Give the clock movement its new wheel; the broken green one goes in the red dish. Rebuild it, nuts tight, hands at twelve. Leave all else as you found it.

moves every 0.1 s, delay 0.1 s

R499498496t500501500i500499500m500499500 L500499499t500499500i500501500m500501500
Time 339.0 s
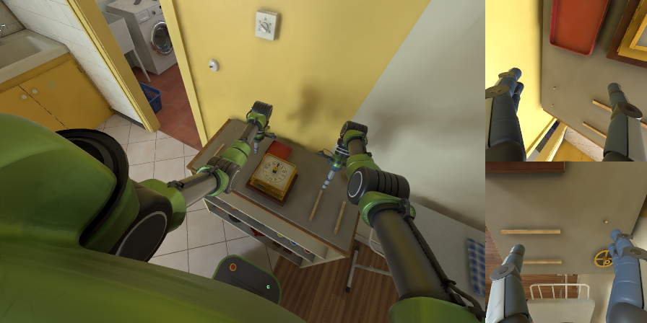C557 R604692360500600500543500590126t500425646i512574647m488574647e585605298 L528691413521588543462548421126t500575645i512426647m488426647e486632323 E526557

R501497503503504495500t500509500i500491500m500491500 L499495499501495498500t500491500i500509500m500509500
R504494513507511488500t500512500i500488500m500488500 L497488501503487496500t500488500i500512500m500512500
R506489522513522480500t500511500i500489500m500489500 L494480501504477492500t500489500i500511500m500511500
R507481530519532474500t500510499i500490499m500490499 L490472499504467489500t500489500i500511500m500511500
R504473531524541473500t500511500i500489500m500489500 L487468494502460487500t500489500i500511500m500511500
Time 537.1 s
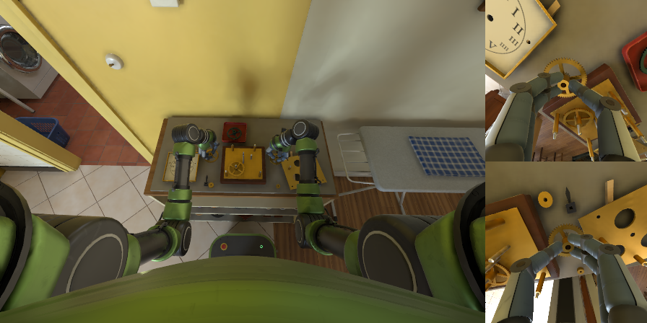C563 R543693355500600500599500483007t500488645i512511646m488512646e559652267 L466690359500600500572500570007t500511645i512487646m488488646e449653262 E500563

L559445489498533502500
L570452487498538502500
L575459486498539503500
L575465485498537502500
L563476487499532502500
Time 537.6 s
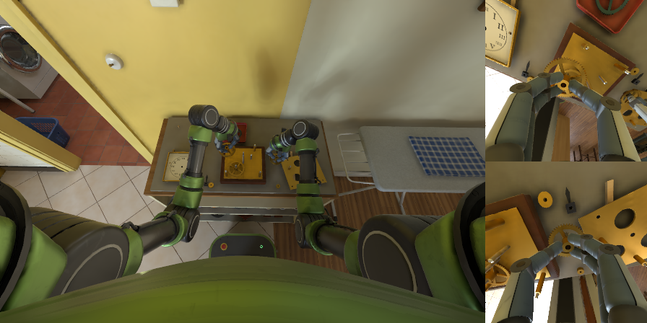C563 R543694355500600500599500483007t500488645i512511646m488512646e559652267 L493669354496600499596504527006t500511645i512487646m488488646e457649275 E500563

L547488490499526501500
L528496493499517501500
L513499496499510500500
hold
hold
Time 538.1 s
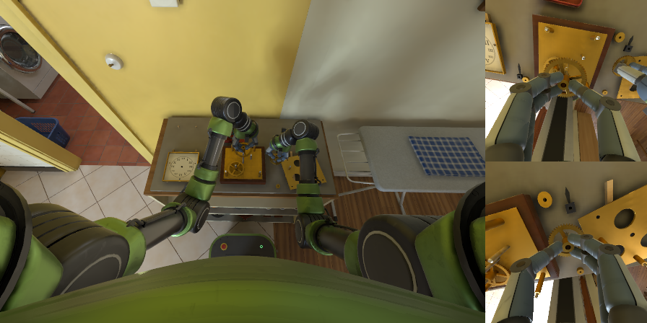C563 R543694355500600500599500483007t500488645i512511646m488512646e559652267 L505666352494600499600506503006t500511645i512487646m488488646e462647280 E500563

R499499499
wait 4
L499500499
hold
Lt500494498m500508497
hold
hold
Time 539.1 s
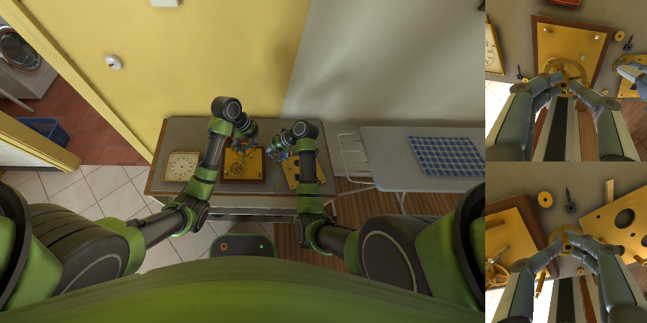C563 R543694355500600500599500483007t500488645i512511646m488512646e559652267 L505666352494600498600506503007t500512645i512488646m488488646e462647280 E500563

hold
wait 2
L499506500501500500500
L499515500
L499526500
L499535499501500500500
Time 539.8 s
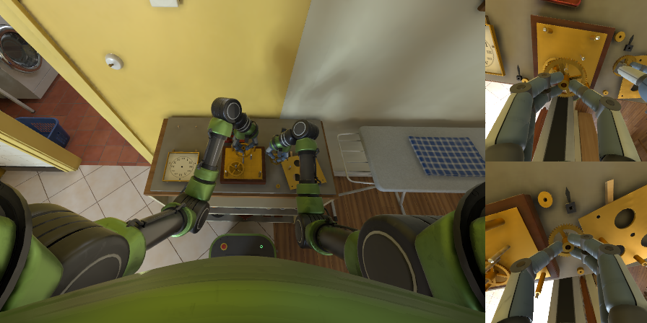C563 R543694355500600500599500483007t500488645i512511646m488512646e559652267 L505669352494600499600506503007t500512645i512488646m488488646e461648278 E500563

L499540499
L499543499
L499544499
L499543499
L499537499
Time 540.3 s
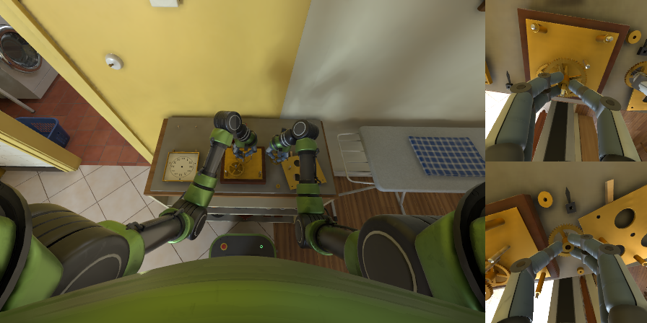C563 R543694355500600500599500483007t500488645i512511646m488512646e559652267 L505685353494600499600506503007t500512645i512488646m488488646e459650274 E500563

L499529499
L500518499
L500509499
hold
hold
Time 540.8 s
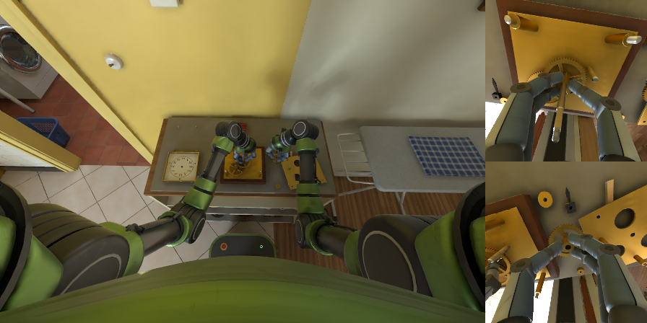C563 R543694355500600500599500483007t500488645i512511646m488512646e559652267 L505695352494600499600506503006t500512645i512488646m488488646e459650272 E500563

hold
L499500499500499500500t500497499i500503499m500504498
Lt500499500i500501500m500501500
L499499499t500502500i500498500m500498500
L500495499t500503500i500497500m500497500
L500482499t500504500i500496500m500496500
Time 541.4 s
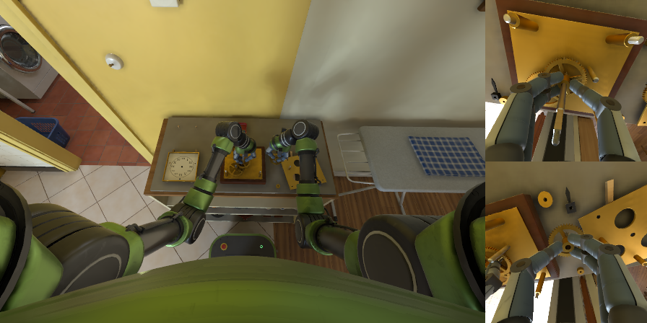C563 R543694355500600500599500483007t500488645i512511646m488512646e559652267 L505695353494600499600506504010t500514645i512487646m488487647e459650272 E500563

L500465499t500505500i500495500m500496500
L500445499
L498433499i500498500m500498500
L491435498
R498498499 L480445497500499499500t500501500m500499500
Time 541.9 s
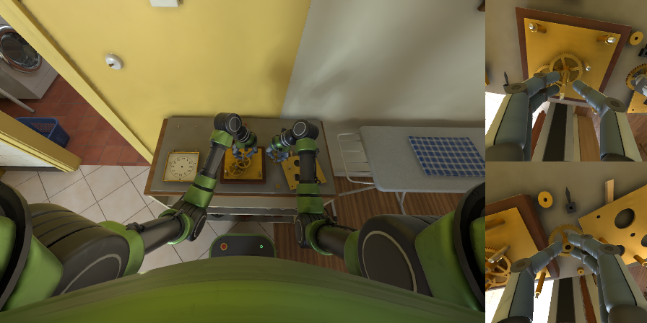C563 R543694355500600500599500483007t500488645i512511646m488512646e559652267 L505678353495600500600505504019t500519645i512482646m488482647e460649276 E500563

R486491500 L461465495500497499500
R472483502 L442483494500495498500
R456473504500500499500 L427496493500494498500
R444467505499500498500 L419502492500493498500
R439465506 L417504492500493498500
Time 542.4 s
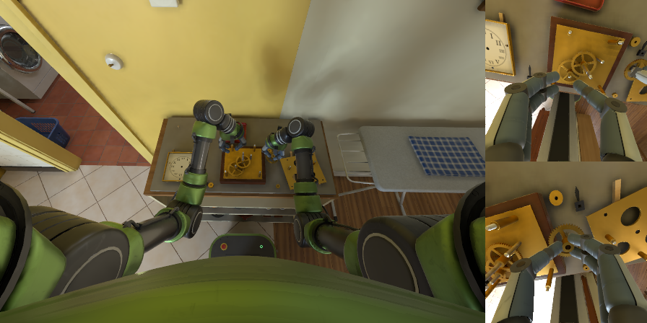C563 R534688356501600500599499483007t500488645i512511646m488512646e556652270 L486667351497600500600503509021t500520645i512482646m488482647e453650273 E500563

R440468506 L419505492500493498500
R451478504500500499500 L430504493500494498500
R464489502 L444504494500495499500
R479496501 L465502496
R490499500 L482500497
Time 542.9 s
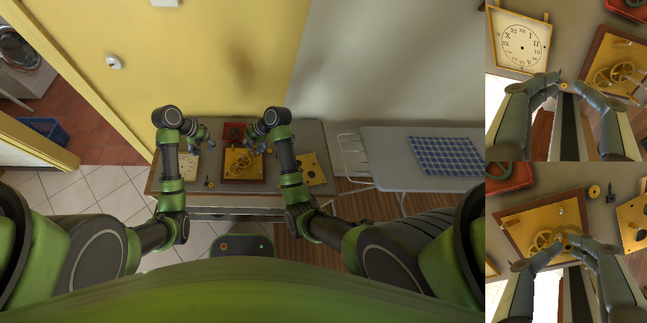C563 R515679358503600499599497483007t500488645i512511646m488512646e551649276 L458669349500600500598500518021t500520645i512482646m488482647e447652268 E500563

hold
Rt500506498i500493497m500493497
hold
hold
hold
